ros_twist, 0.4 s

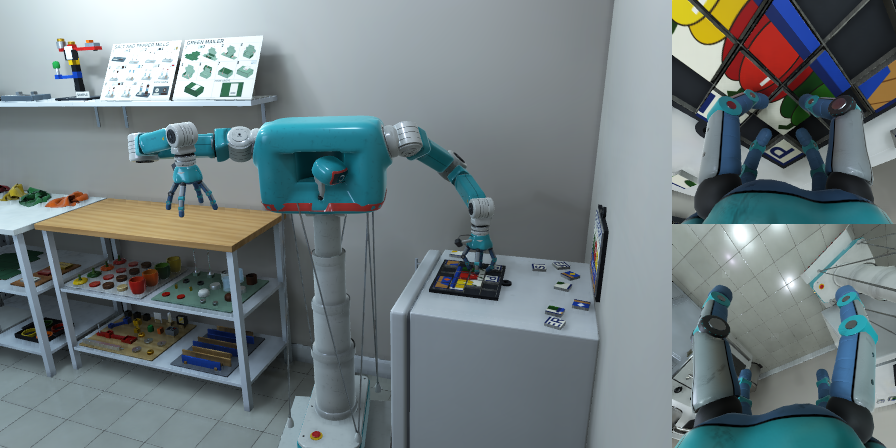R 335 -349 334, 0 0 -100, 0 100 0, 126, tips 0 -73 123, 72 0 123, 0 72 123, -72 0 123. L 43 529 27, 1 0 -100, -24 -97 0, 47, tips 0 31 123, 31 0 123, 0 -30 123, -30 0 123. Base. Camera 1764 307 756, -94 -15 -31, -14 99 -4

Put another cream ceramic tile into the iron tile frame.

right_twist: {linear: {x: 0.000, y: 0.000, z: 0.000}, angular: {x: 0.00, y: 0.00, z: 0.00}}
right_gripper: {position: 0.126}
right_thumb: {thumb_x: 0.000, thumb_y: 0.000, thumb_z: 0.000}
right_index: {index_x: 0.000, index_y: 0.000, index_z: 0.000}
right_middle: {middle_x: 0.000, middle_y: 0.000, middle_z: 0.000}
right_ring: {ring_x: 0.000, ring_y: 0.000, ring_z: 0.000}
left_twist: {linear: {x: -0.010, y: 0.036, z: 0.026}, angular: {x: 0.00, y: 0.00, z: 0.25}}
left_gripper: {position: 0.055}
left_thumb: {thumb_x: 0.000, thumb_y: 0.003, thumb_z: 0.000}
left_index: {index_x: 0.003, index_y: 0.000, index_z: 0.000}
left_middle: {middle_x: 0.000, middle_y: -0.003, middle_z: 0.000}
left_ring: {ring_x: -0.005, ring_y: 0.000, ring_z: 0.000}
cmd_vel: {linear: {x: 0.000, y: 0.000}, angular: {z: 0.000}}
